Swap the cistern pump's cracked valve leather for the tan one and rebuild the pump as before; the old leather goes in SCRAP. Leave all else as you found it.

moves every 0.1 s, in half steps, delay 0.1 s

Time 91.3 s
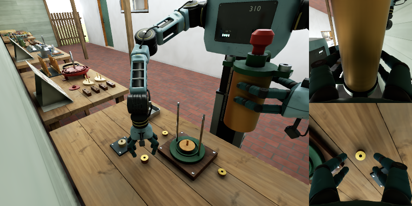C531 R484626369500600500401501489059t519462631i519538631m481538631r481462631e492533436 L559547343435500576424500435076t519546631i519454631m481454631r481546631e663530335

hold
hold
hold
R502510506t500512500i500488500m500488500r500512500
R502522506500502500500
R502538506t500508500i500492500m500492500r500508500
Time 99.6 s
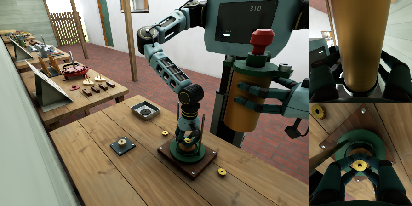C531 R529623375500600500401500490000t519492629i519506629m481510629r481490630e493531432 L559547343435500576424500435076t519546631i519454631m481454631r481546631e663530335

hold
Rt499504499r500512495
Rt499498500i500499498m500498498r500505497
Rt499487502i500513501m500510501r500491500
Rt499480502i500522502m500518502r500482501
Rt500480502i500523502m500519502r500480501
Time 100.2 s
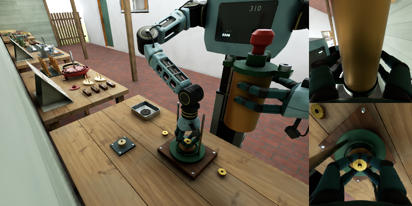C531 R529624376500600500401500490009t519485630i519511629m481513630r481487630e493531432 L559547343435500576424500435076t519546631i519454631m481454631r481546631e663530335

Rt500487500m500513501
R501498504t500496500i500507500m500506500r500493500
Ri500502500r500498500
R501496504
R502480506t500501500r500501500
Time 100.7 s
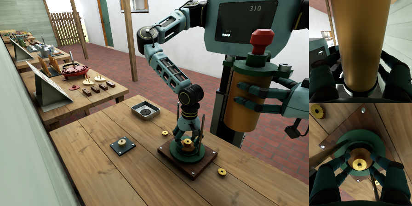C531 R529624375500600500401500490043t519470631i519529631m481529631r481470631e493531432 L559547343435500576424500435076t519546631i519454631m481454631r481546631e663530335

R502458506
R502426506
R499400504
R489388504
R471390502
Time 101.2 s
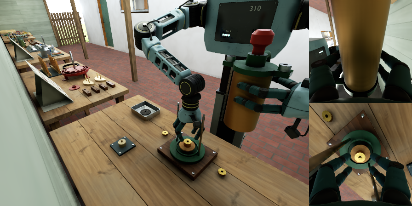C531 R529609375500600500401500490042t519471631i519529631m481529631r481471631e490524434 L559547343435500576424500435076t519546631i519454631m481454631r481546631e663530335

R438416498500498500500e475448526
R407446494e477464531 L499488509
R378472492 L491488518
R365488490 L479490531
R361496491501504502500 L464490549
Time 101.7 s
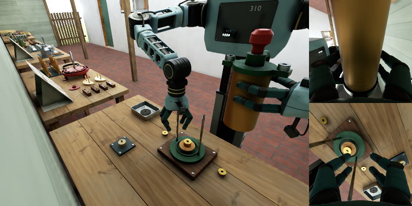C531 R511598373500600500401500489042t519471631i519529631m481529631r481471631e485517441 L558547344435500576424500435076t519546631i519454631m481454631r481546631e662530335

R370500497499510503500 L450490564
R394504507498524501500 L437488581
R422512521498540501500 L427490593
R459520535500562500500 L419488602
R489528546501580497500 L418490605
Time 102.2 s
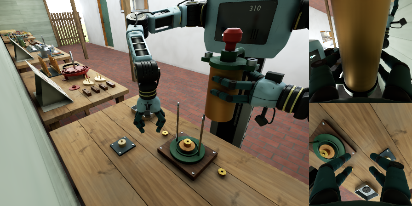C531 R490600374501600500400501509042t519471631i519530631m481529631r481471631e483518447 L544547359435500576424500435076t519546631i519454631m481454631r481546631e655534334

R510532554501592497500 L421494602e428524495
R520534559501598497500 L430508592e430524499
R526534561501600497500 L451540566e443532507
R527534560501602496500 L473574539e459542516
R529536560501602496500 L491602518e472548523
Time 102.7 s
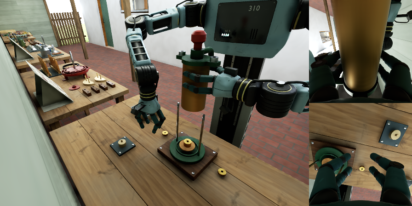C531 R493608385503600499428502569042t519471631i519529631m481529631r481471631e480520455 L531553375435500576424500435076t519546631i519454631m481454631r481546631e643541335

R529536560501602496500 L503618508e476552528
R529536560503604497500 L506620504e474550530
R529536560502604495500 L506618504e471548533
R527534560502604495500 L504604505e471542531
R527534560501602496500 L504588505e469536528
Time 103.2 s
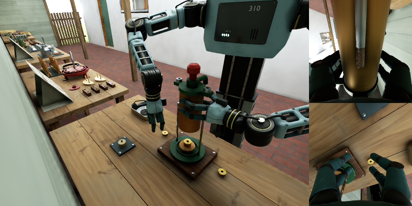C531 R498615396504600498485503599042t519471631i519530631m481529631r481471631e480523462 L531576375435500576424500435076t519546631i519454631m481454631r481546631e640550340

R527536560501602497500 L504564505e476526521
R527534558501602497500 L506544504e480518515
R528532556501596496500 L506522504e486510509
R527530552501588496500 L505506502e491504503
R521524541501572497500 Le494500500
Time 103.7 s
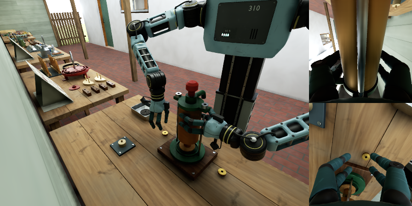C531 R503623408505600495557502582042t519471631i519529631m481529631r481471631e480528473 L531590375435500576424500435076t519546631i519454631m481454631r481546631e635556345

R515516531501552497500
R511508519502532499500
hold
R506500504500506500500
hold
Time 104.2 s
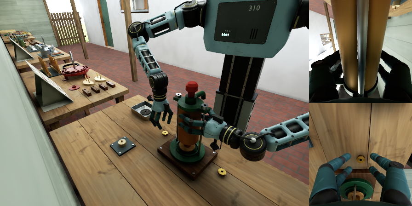C531 R505625412504600495575500566042t519471631i519530631m481529631r481471631e481529476 L531590375435500576424500435076t519546631i519454631m481454631r481546631e635556345

hold
R503498503
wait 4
R506498500
hold
hold
hold
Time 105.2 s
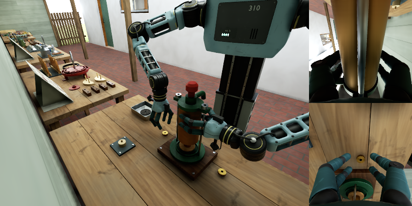C531 R505626411504600495575500566042t519471631i519529631m481529631r481471631e481529476 L531590375435500576424500435076t519546631i519454631m481454631r481546631e635556345

hold
L503496503
L503504501
L503512501
L504516501
L505516502
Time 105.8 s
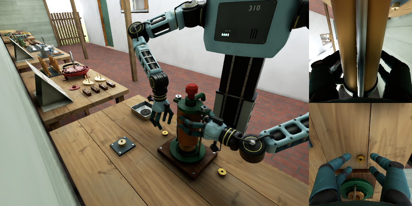C531 R505626411504600495575500566042t519471631i519529631m481529631r481471631e481529476 L531593375435500576424500435076t519546631i519454631m481454631r481546631e634557346

L505518502
L503518503
L503518503
L503516503
L503516501
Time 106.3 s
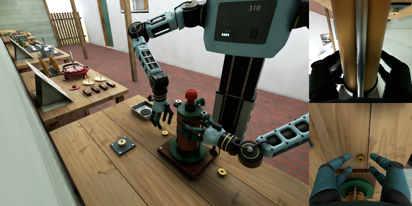C531 R505626411504600495575500566042t519471631i519529631m481529631r481471631e481529476 L531599375435500576424500435076t519546631i519454631m481454631r481546631e631559348

L503514503
L505516502
L504514501
L503510501
L503504503
